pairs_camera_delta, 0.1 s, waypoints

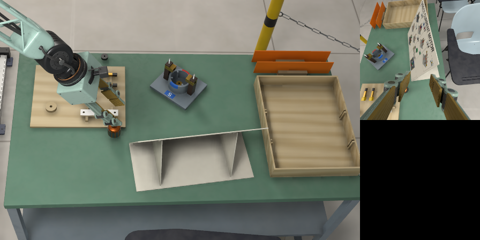R -194 -27 1677, 38 42 83, -8 90 -42, 55. Base. Camera 1740, 10 -54 -83

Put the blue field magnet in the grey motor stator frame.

position x=-36 y=-38 z=+73 rotation rx=+1.6 ry=-4.5 rz=+9.4 grip=-22 | base forward=+0 left=+0 turn_left=+0.0
